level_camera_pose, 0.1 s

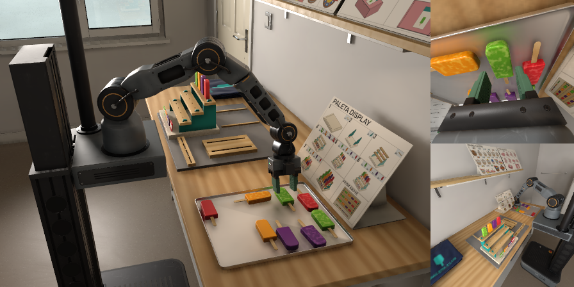R 221 723 1103, 5 97 -24, 97 1 24, 48. Base. Camera 775, -1 45 89, 100 1 0
R555681526505597476597501524048 B500500500

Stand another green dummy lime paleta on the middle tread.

R556682526506597475597501524048
